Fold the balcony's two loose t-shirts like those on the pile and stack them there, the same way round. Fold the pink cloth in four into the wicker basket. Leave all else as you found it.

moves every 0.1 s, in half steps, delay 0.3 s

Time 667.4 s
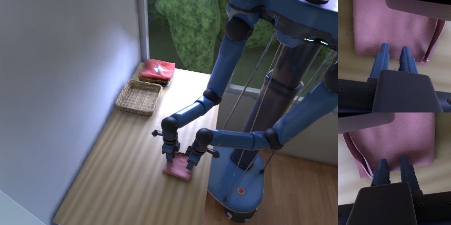C548 R508755397506598483462486408022e562707464 L531755388482598492537514592021e622706397

R507502516 L507500516
R507502516 L506500518
R507502519 L507502519
R506500518 L507502516
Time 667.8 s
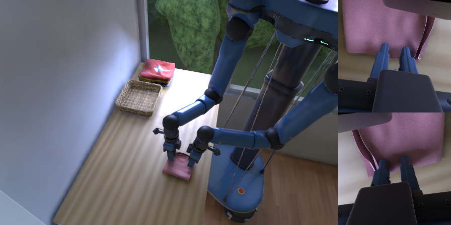C548 R510755401506598483462486408022e564708466 L533755392482598492537514592021e623706398

R504500512 L506500513
R504502509501498498500 L505500510
hold
R502500501500500500500
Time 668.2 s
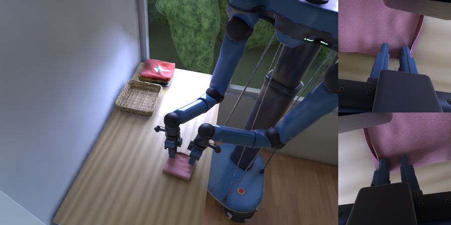C548 R511755404506598482462486408022e566709469 L534756395482598492537514592021e625707399

L500500500
hold
L500500500
R500500500504500498500 L498500499504500498500
